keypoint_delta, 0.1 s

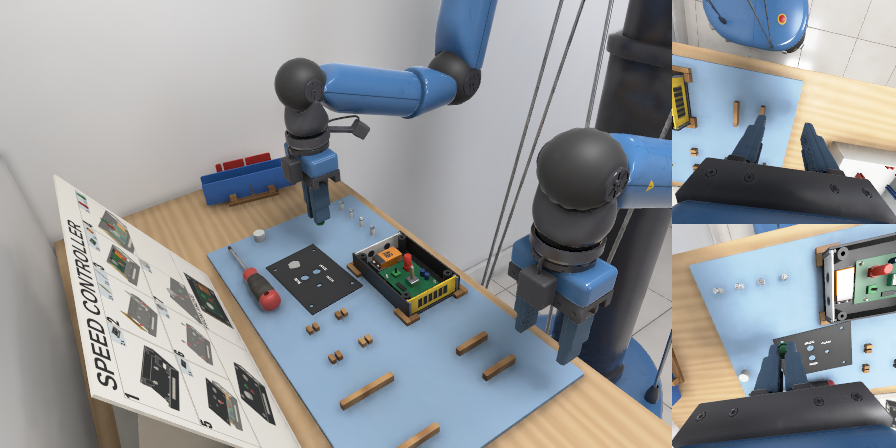R -79 476 717, -1 100 0, 52 0 -86, 10. L 201 472 409, 0 100 0, 52 0 -85, 50. Camera 566, -6 57 82, 99 10 0

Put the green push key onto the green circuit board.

R539500468507501491496501508
